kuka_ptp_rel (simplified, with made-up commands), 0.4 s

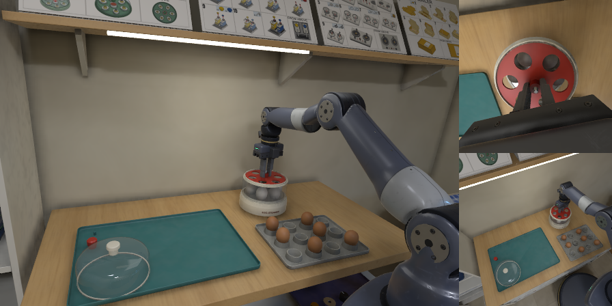R joints 15 66 32 0 82 -10, 692 -164 142, 1 0 -100, -7 -100 -1, 21. Torso joints 572. Base. Camera -52 612 540, 75 -59 -29, -60 -79 7

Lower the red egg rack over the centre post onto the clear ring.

PTP_REL {A1 -0.02, A2 0.03, A3 -0.15, A4 -0.04, A5 0.17, A6 0.02}
GRIP(35.9)
